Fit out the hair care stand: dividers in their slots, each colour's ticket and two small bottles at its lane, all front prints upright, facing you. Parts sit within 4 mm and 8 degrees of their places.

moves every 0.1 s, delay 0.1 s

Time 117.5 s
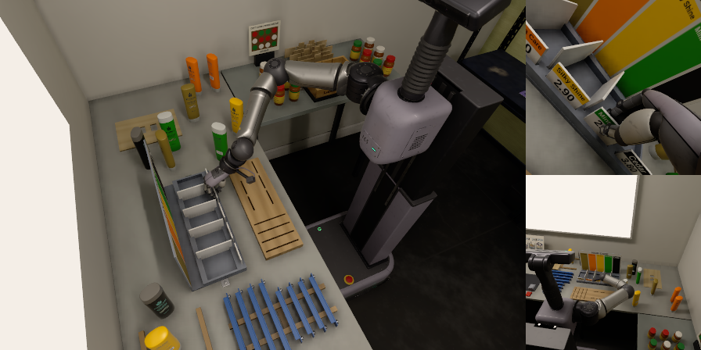C553 R466732403493600500409493458000t512535604i520545605m505545605r492536547e517663479

R500507501496500498500
R500507501497500499500
R500506501498500499500
hold
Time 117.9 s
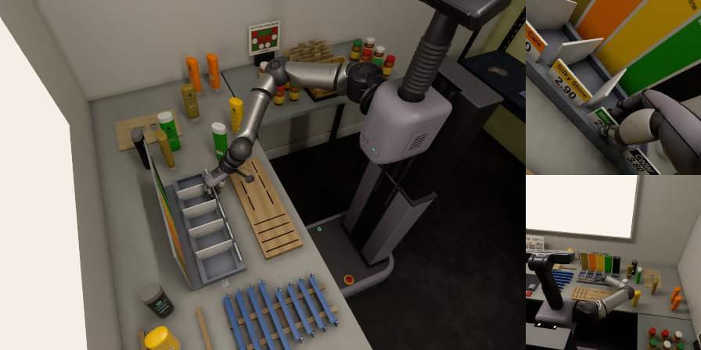C553 R466734403495600495409493459000t513534604i520545605m505545605r492536547e518665480

hold
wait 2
R500500499
hold
Rt505533480i495481490m498482489r500501499
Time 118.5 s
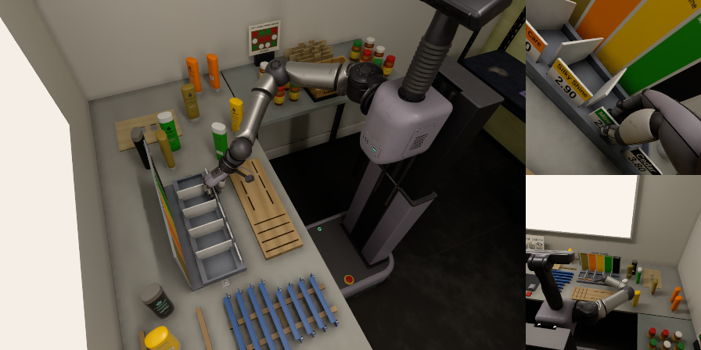C553 R466734404495600495409493459000t513535604i520545605m505545605r492536547e518665481

hold
Rt503523489i497487494m499488493
R501501500t500506498i499497499m499497499r500499501
R501502500t500499500i499501500m500501500
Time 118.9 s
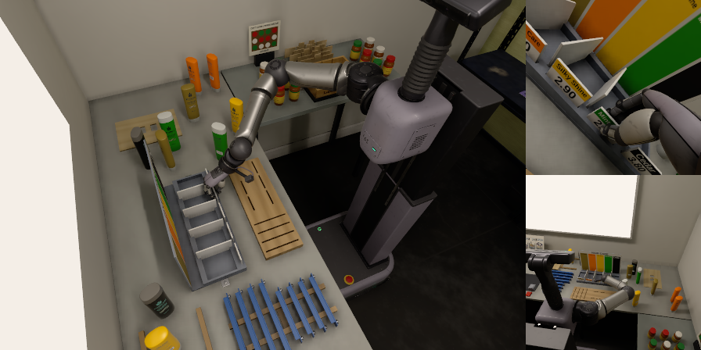C553 R466734404495600495409493459000t513534604i522544605m505544605r492536546e518665480

Rt500499500i498503500m500503500
Rt500498500i500504500m500504500
Rt500495500i500505500m500505500r500500501
Rt500486499i500514500m500513500r500499504
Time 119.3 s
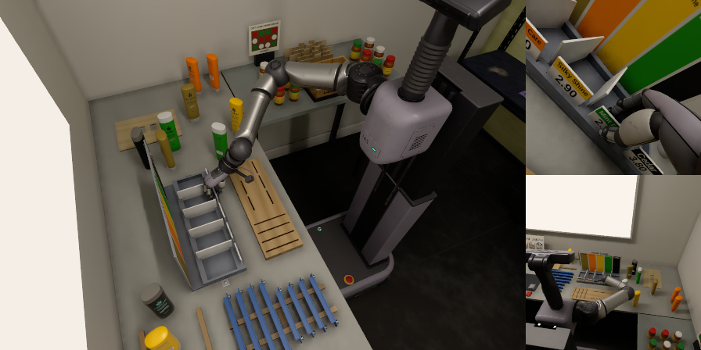C553 R466735404495600495409494459004t513531605i520548605m505548605r492535547e518665480

Rt500480500i500519500m500519500r500498505
Rt500477500i499523500m500521500r500499505
Ri499515500m500516500r500500504
Rr500500503
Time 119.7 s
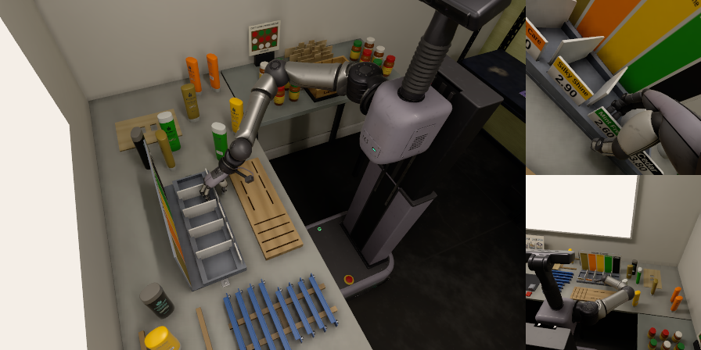C553 R466735404495600495409494459047t513510605i520570606m505569605r492534553e518665480

Ri500502500
hold
hold
hold
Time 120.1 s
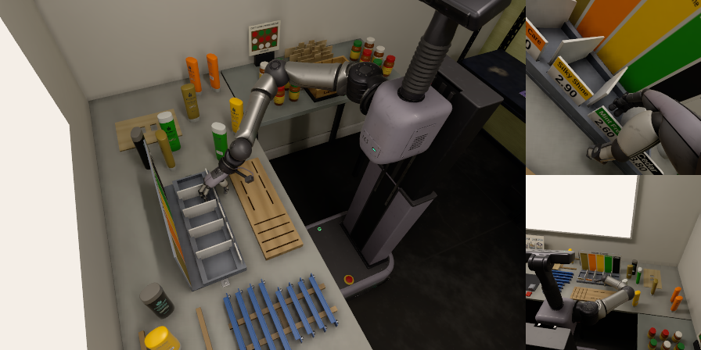C553 R466735404495600495409494459058t513504605i520574605m505574605r492534555e518665480

hold
R501497499
R501490499
R501478499
